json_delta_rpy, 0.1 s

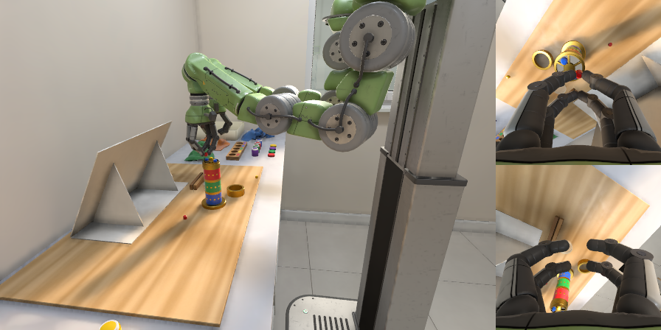R 545 -279 1000, 0 0 -100, -88 -47 0, 22, tips 18 -19 130, 18 19 130, -18 19 130, -18 -19 131. L 521 -35 1007, 0 0 -100, 72 70 1, 7, tips 19 12 147, 18 -11 147, -18 -7 146, -18 5 146. Base. Camera 238 777 1260, 15 -93 -34, -99 -16 -2

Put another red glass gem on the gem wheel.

{"left": {"position": {"x": 0.3, "y": 0.1, "z": -0.4}, "grip": 0.00}}
